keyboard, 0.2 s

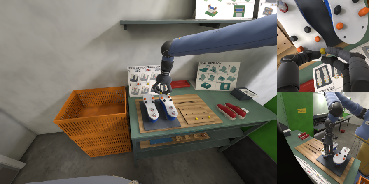R 188 499 590, 0 100 0, -89 0 45, 5, tips 0 -16 159, 15 16 160, -15 6 158. Base. Camera 638, 0 64 77, 100 0 0

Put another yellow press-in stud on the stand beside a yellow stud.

> f3 x5
